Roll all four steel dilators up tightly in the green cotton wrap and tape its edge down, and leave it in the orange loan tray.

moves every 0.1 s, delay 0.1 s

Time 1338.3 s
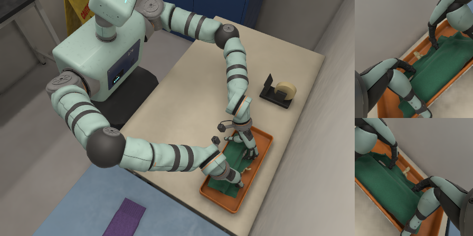C558 R544715323490597522591518462081t498478596i518571606m501585606e461633313 L558715348477597496421484560081t507523597i518426605m504411604e546661439

Rm500504498 Lm498504503
Rm504506498
Rm505508499
Ri500500499m505505499 Lm499503501
Ri499500499m504501501 Lm499502500
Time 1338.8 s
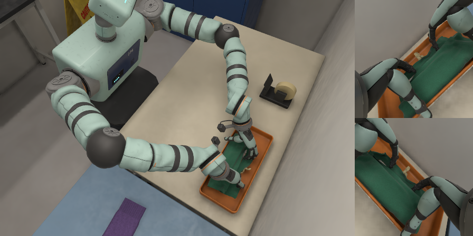C558 R544715323490597523590519462081t498478596i518571605m505592604e461634313 L558714348477597495421485560081t507523597i518426605m503412606e546661439

Rm501497502 Lm500500499
Rm498497503 Lm500498498
Ri500500501m495496503 Lm500498498
Rm495494502 Li500509500m500498498
Rm496492501 Lm500499500
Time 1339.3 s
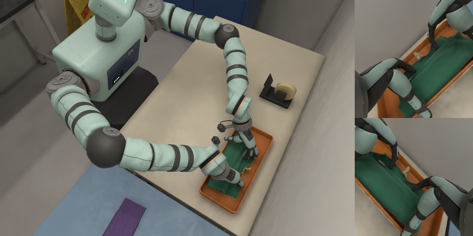C558 R544714323490597523591518462081t498478596i517571605m504590606e461633313 L558715348477597496421484560081t507523597i518427605m504411604e546661439

Rm496494500 Lm500500501
Rm497497500 Li499507499m500503502
Rm499500499 Li499508499m500504502
Rm501503498 Li499508499m499504502
Rm503505498 Lm499504502
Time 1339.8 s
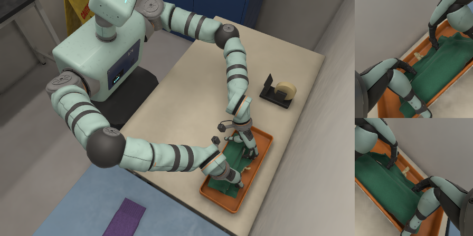C558 R544715323490597523591518462081t498478596i517571606m501586605e461633313 L558715348477597496421484560081t507523597i517437605m504412605e546661439

Rm505507498 Li500502500
Rm505507499 Li501498501m498502502
Rm504504500 Li501495501m498501501
Ri501499500m501499502 Li502493501m499500501
Ri501499499m497497502 Li501493500m499499499
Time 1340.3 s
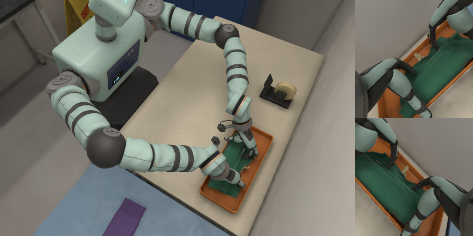C558 R544715323490597523590519462081t498478596i517571606m507592604e461634313 L558714348477597495421484560081t507523597i518436606m503412606e546661439

Ri502500499m495496502 Li500498500m500498498
Ri501499499m495494502 Li499502500m500497498
Rm496493502 Li499503500m500497498
Ri499500500m496492501 Lm500497499
Ri499495501 Lm500498500
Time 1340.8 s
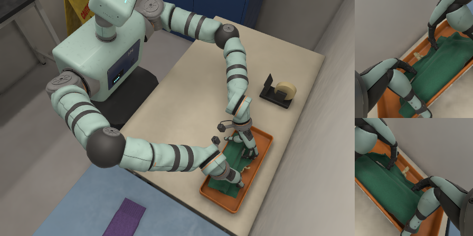C558 R544714323490597523591518462081t498478596i519570605m503588606e461633313 L558715348477597496421484560081t507523597i518433606m503411604e546661439

Rm498497500 Lm500500502
Ri500495501m501502499 Lm500503502
Ri499493500m504506498 Lm500504503
Ri499492500m504507499
Ri499491499m505509499
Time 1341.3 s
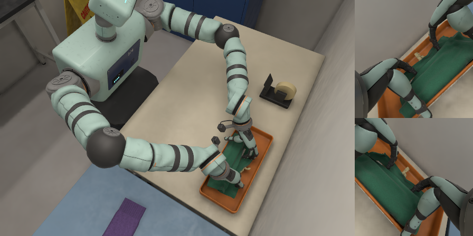C558 R544715323490597523590518462081t498478596i518565606m503586605e461633313 L558715348477597496421484560081t507523597i518434606m504412606e546661439

Ri500492499m504507499 Lm499503501
Ri500496499m502506499 Lm499502500
Ri501500500m499504500 Lm499501499
Ri501504500m495500501 Lm499499499
Ri502505500m495496502 Lm499498498
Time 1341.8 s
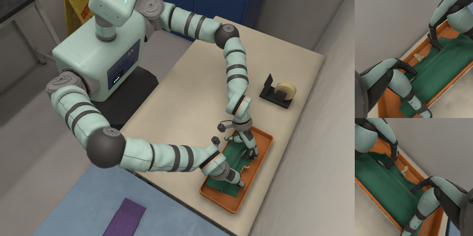C558 R544715323490597523590519462081t498478596i518559605m507592604e461634313 L558715348477597496421484560081t507523597i518434606m503412605e546661439

Ri501505500m495493502 Li500501500
Ri500502500m496491501 Li500502499
Rm496491501 Li500501499m499500500
Ri499499500m498494500 Lm499501502
Rm500498500 Lm500504503
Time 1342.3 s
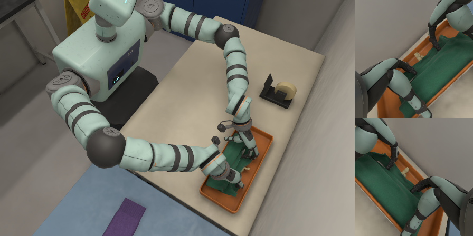C558 R544715323490597523591518462081t498478596i518564605m501584606e461633313 L558715348477597496421484560081t507523597i518435605m503411604e546661439

Rm503504499
Rm504509499
Rm504509499
Rm505509498 Li500500501m500502501
Rm503507498
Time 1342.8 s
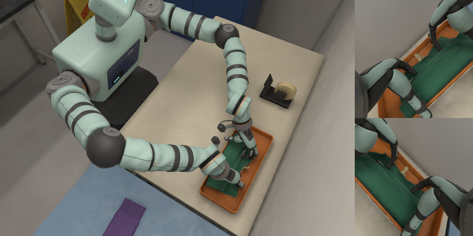C558 R544715323490597523590519462081t498478596i518563605m505591605e461633313 L558715348477597496421484560081t507523597i518435605m504412606e546661439

Rm501505499 Lm500501500
Rm496500501 Lm500500499
Rm495496503
Rm495495502 L499501501501501501500m499499499
R499500499500499501500m495493502 L500500501502502501500
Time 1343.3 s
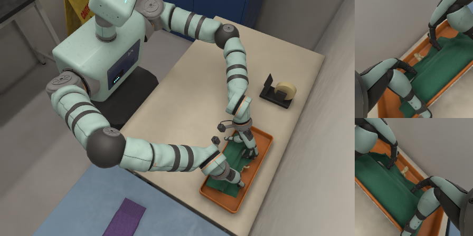C558 R544715323490597523591518462081t498478596i518563605m504592605e461633313 L558715348477597496422484560081t507523597i518434606m504412605e546661439

R500500499499498502500m496491501 L501500500502502501500
R500500499499497502500m497491501 L502500500502502501500m499499501
R500500500500497502500m499494500 L502500500502503501500m499500502
R500500499500498502500m502500500 L502500500m499501502
R500500499499498502500m503504499 L501500501501502501500m499499501
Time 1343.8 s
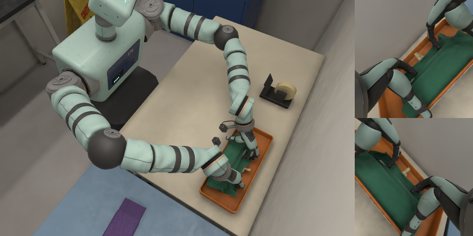C558 R544715322486597521592520466081t498478596i518563605m501582606e462635313 L559714348476597500425482563081t507523597i518435606m503415606e545661437

R500499500499497502500m502506499 L501501501502503501500m498495500
R500499500499497502500 L502501501502503501500m499492499
R501499499499498502500m500504500 L502501501502502501500
R501499499499498502500 L502501500502502501500m499491499
R501499500499497501500 L502501500502502501500m500491499
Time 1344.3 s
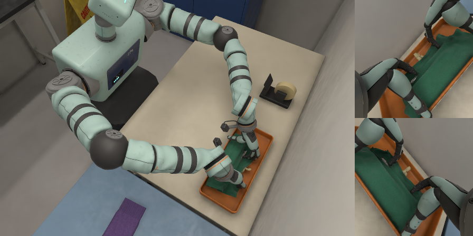C558 R545714322482597518593523470081t498478596i518563605m503587605e463637313 L560714348476597504428480566081t507523597i518435606m503414606e544661436

R501500500500497501500 L502501500502502501500m500492498
R500500499500498502500 L502501501502503501500
R500500499499498501500 L502501501502503501500m500493498
L502501500502502501500
R499500501500500501500m500502500 Lm499495499
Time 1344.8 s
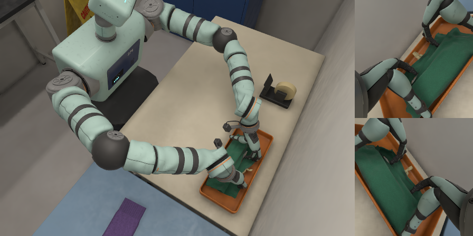C558 R545714321480597516593523473081t498478596i518563605m503587605e463638313 L562714348475597507431477569081t507524597i518435606m504410605e543662434

L500501501m499497500
Lm498498501
Lm498500501
Lm497501502
Li500506500m497501501
Lm498502501
Li500506500m498502500
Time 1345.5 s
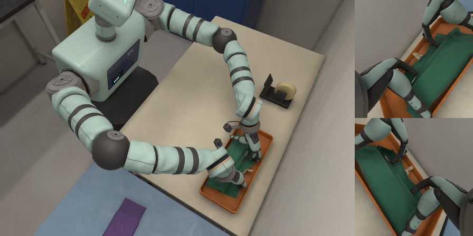C558 R545714321480597516593524473081t498478596i518563605m504587605e463637313 L562714347476597507431477569081t507524597i518435606m503411606e543662434

L500502502501500501500i500506500m499502500
Li501506500m500502499
Li501506499m500500499
Lm501499499
Lm501496500
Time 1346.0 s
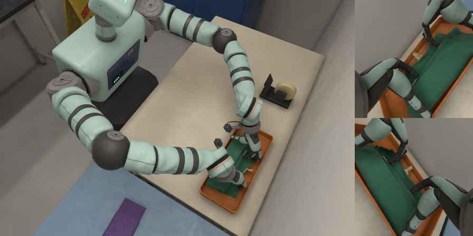C558 R545714321480597516593524473081t498478596i518563605m504587605e463637313 L562714348475597508432477569081t507523597i519443606m503413605e543662434

Li500502500
Lm501498501
hold
Lm500499501
Ri500499500 Lm499499501
Ri500496501
Lm498498501
Ri500496501 Li500503500m498496500
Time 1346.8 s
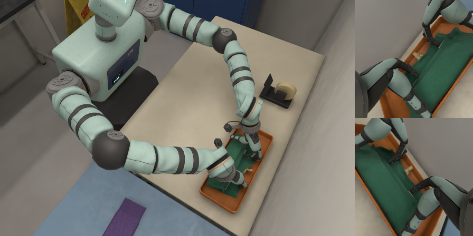C558 R545714321480597516593524473081t498478596i518562606m504587605e463637313 L562714348475597508431477569081t507523597i519445606m504413606e543662434

Ri500494500 Lm498495500
Ri500493499 Li500504499m499494499
Ri500496499 Lm499493498
Ri500499499 Lm500494498
Lm501494498
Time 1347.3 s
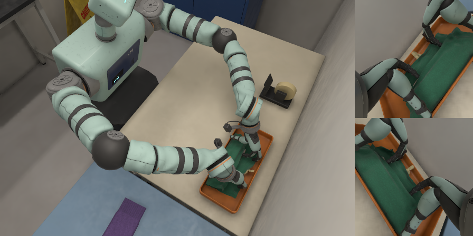C558 R545714321480597516593524473081t498478596i518555605m504587605e463638313 L562714348475597508431477569081t507523597i519449605m503411605e543662434

Ri500501500
Lm501495499
Lm501496500
Lm501498501
Rt502502502i500503501m500497500 Lt501498501i500497500m500504501
R500499500t514518509i500527500m500495500 L500500501t506481508i499461499m499507501
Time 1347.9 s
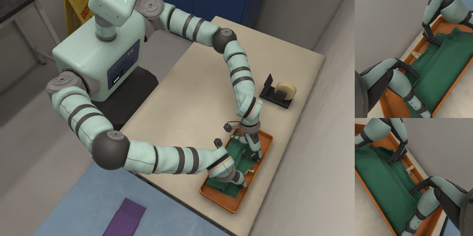C558 R545714321480597516593524473081t498478596i518556605m504587605e464637313 L562714348475597508431477569081t507523597i519449605m504411605e543662434

R501498500t514517508m500494500 L500499500i498462499m499508501
R501496500 L500497500i498474498m499507500
R500493500m500499500 L500495501i499496498m499505500
R500490501m500501500 L500491501m500501500
R500488501e504497504 L500487500m500498500
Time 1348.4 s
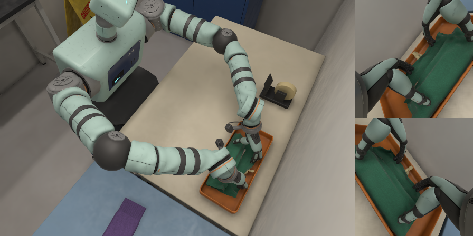C558 R546713320480596516593524473074t512495604i518582606m504582605e464637313 L563714347475596508432476569075t512505604i517415605m503420605e543661434

R500484500 L500483500
R499479499 L501479502m500497500
R495478495 L503478507
R490479490 L506479514
R487481488 L508481517
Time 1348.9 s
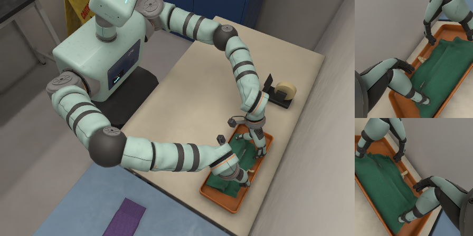C558 R545703318480597516593524473074t513496604i518583605m504583605e460632313 L564703349475596508432476569075t513504605i518417605m503417605e544656436

R486484487 L508484517
R490489491 L505489513e503494508
R496495497 L502495506
L500498502
R499499501
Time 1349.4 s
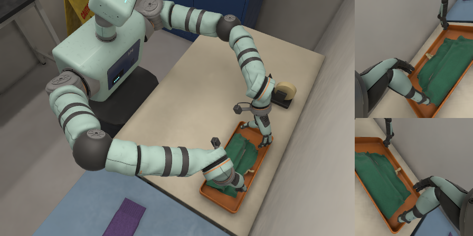C558 R541698314480597516593524473074t513496604i518583605m504583605e456630310 L567698355475596508432476569075t513504605i518417605m503417605e546653441

Rt500499500m500502500
Rt499494499i500507498m500509499
Rt499490497
Rt499489497m500508499
Rt499489495i500503499m500505499
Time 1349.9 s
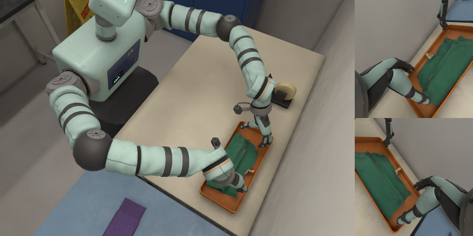C558 R540698313480597516593524473081t512491603i518588604m504589605e455630310 L567698355475596508432476569075t513504605i518417605m503417605e546653441

Rt499491496m500504500
Rt499493497i500502500m500503500
Rm500503500
Rt499497498i500502499
Rt499495497i500503499
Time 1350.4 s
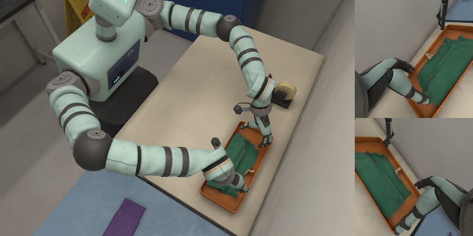C558 R541698313480596516593524473081t511481600i518592603m504595604e456630310 L567698355475596508432476569075t513504605i518417605m503417605e546653441

hold
Rt500498499
hold
hold
R503499508498500500500t500499499
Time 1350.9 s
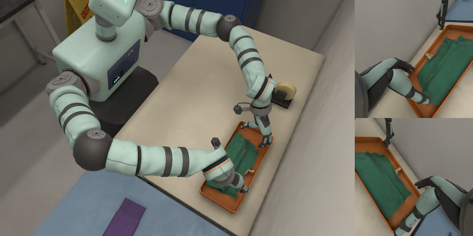C558 R541698313480596516593524473081t510477597i518594602m504596604e456630310 L567698355475596508432476569075t513504605i518417605m503417605e546653441

R510500517495499501500
R514502524493498502500
R516504526492498502500e527498523
R514506522494499501500t501500500
R509510515496500501500
